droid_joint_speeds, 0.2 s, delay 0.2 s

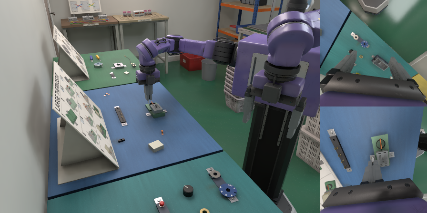R joints 108 99 81 121 -46 -123 5, 374 -441 937, 1 -1 -100, -86 50 -1, 3. L joints 147 8 36 74 6 -98 62, 539 101 1099, 0 0 -100, 0 100 0, 94. Torso joints 684. Camera 1083 216 1426, -67 -56 -49, -63 77 -2

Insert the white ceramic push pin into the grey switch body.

[0.00, 0.00, 0.00, 0.03, -0.01, 0.01, 0.02, 1.00, 0.01, 0.01, 0.00, 0.01, 0.00, 0.00, 0.00, 0.00, 0.000]
